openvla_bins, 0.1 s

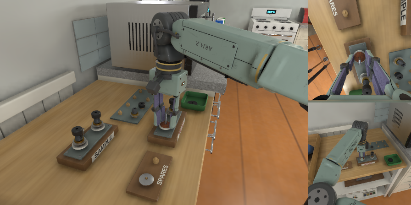R 34 48 562, -1 88 48, -84 -27 47, 30. Camera 369, 1 -88 -48

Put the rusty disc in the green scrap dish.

128 127 127 128 128 128 56
